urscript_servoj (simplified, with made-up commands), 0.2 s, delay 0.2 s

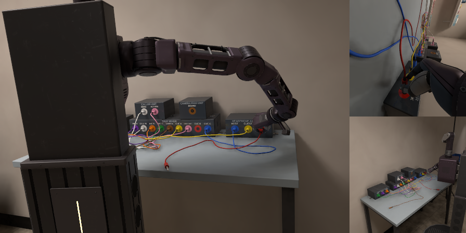R joints 75 78 -136 51 32 61 -14, 418 -547 42, 77 -16 -62, 20 98 0, 3, tips 15 28 104, 13 49 105, 5 38 53, -9 36 47, -18 35 43. Torso joints 647. Base. Camera -791 -330 363, 98 11 -19, 10 -99 -8
servoj([1.3111, 1.3575, -2.3775, 0.8952, 0.5563, 1.0620, -0.2376])
rq_move(246)
set_thumb([0.015, 0.028, 0.104])
set_index([0.013, 0.049, 0.105])
set_middle([0.005, 0.038, 0.053])
set_ring([-0.009, 0.036, 0.047])
set_little([-0.018, 0.035, 0.043])
set_torso([0.647])
set_base([0.000, 0.000, 0.0000])

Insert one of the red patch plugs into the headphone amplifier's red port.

servoj([1.2973, 1.3371, -2.3723, 0.8647, 0.5711, 1.0731, -0.2312])
rq_move(255)
set_thumb([0.014, 0.049, 0.095])
set_index([0.018, 0.025, 0.093])
set_base([0.000, 0.000, 0.0005])
